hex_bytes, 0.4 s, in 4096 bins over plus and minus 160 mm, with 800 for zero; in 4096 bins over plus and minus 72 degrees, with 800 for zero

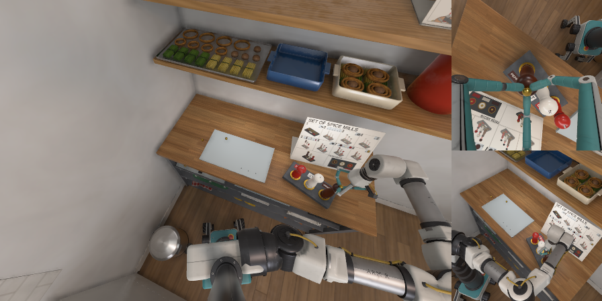R 578 842 240, 1 100 0, -95 1 32, 13, tips 0 -12 167, 12 6 167, -12 7 166. Base. Camera 1011, -1 87 49, 100 1 0

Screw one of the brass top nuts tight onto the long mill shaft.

8028087FD7FF7FCD17FFF8008027F180680D802800800800800800800
